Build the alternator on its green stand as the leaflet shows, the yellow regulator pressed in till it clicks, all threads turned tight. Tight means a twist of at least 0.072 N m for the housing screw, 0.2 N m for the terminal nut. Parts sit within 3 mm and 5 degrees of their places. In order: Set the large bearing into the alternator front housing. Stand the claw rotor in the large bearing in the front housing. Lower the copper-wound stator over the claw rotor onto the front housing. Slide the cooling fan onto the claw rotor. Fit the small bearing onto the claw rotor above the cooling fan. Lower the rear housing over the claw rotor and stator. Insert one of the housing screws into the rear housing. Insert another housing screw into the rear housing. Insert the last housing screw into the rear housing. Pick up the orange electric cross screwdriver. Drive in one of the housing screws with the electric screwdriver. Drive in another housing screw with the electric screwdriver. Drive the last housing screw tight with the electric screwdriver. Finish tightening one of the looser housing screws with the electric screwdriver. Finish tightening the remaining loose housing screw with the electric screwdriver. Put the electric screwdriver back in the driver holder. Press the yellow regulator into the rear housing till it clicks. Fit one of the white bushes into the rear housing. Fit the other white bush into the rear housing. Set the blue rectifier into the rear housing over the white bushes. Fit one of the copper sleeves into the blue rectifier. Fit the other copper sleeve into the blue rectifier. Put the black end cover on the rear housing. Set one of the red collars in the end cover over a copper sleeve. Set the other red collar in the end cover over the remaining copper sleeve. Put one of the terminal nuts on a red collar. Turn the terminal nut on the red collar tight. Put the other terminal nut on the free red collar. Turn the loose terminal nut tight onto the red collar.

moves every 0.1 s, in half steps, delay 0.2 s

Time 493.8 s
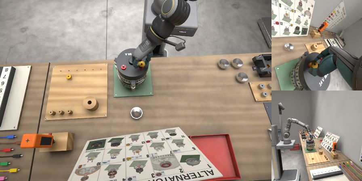C570 R505621320500600500411500454015t513519604i513557605m505536561e539545407

Rt501514498i502489497m500500499
Rt500504500i500498500m500500501
Rt500503500i500497500
Rt501515496i502486495m500500499
Rt503527490i505474488m500500497
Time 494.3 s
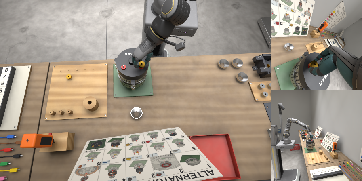C570 R505621320500600500411500454013t513520605i513555605m505536563e539545407

R498500500t503531487i505471485
Rt503532487i505471486m500500497
R498498500500506500500t503531487m500500497
R498498500500516500500t503529488i505473487
R498500500500526500500t502525491i504477490m500500497
R498500500500534500500t501520494i502481493
R498500500500538500500t502515496i503486495m500500497
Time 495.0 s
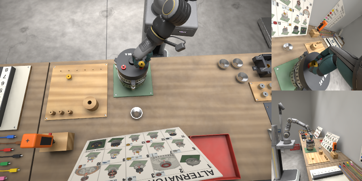C570 R505621320500600500409500458010t513522604i513553605m505536558e539545406

R498500500500538500500t503511497i502490497
R498500500500528500500t503508498i501492498m500500498
Rt504507498i500494498m500501498
Rt505510498i501491497
Rt506515497i502487496
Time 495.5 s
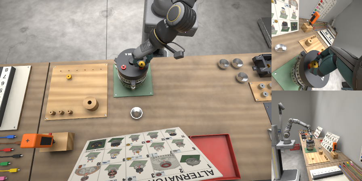C570 R505621320500600500402500481012t510520604i513553605m505537554e540547401

Rt506521494i503481493
Rt507529489i504474488
R500500500502508500500t508532487i505471485
R500500500502516500500t508533486i505470484
R500500500502522500500
R498500500500526500500i505471485
R498498500500526500500t510531487i505472486
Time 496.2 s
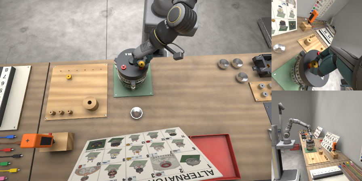C570 R505621320500600500401500485011t510521604i514552605m505537553e540547400

R498498502500526500500t511529489i504474488
R500498500500518500500t511527490i503476489
Rt510524491i503479491
Rt510522493i503481493
Ri500480492
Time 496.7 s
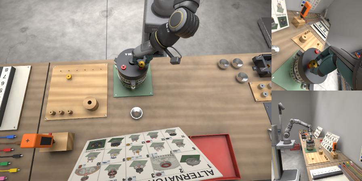C570 R505621321500600500400500503010t510522604i514552605m505537553e540549396

R501500492t510528489i498474486
R498500498500500500500t511529488i500472485
R500500498i504474487
Ri505476489
hold
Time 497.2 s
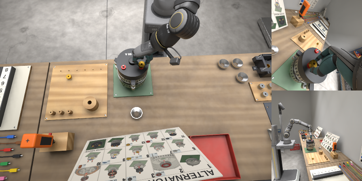C570 R505621321500600501400500504010t510522604i513552605m505537553e540549396

hold
Rt507521493i503482493
Rt502506499i501494499
Rt500499500i500501500
Rt500498500
Rt501498500i500501500
Rt501498500i500501500
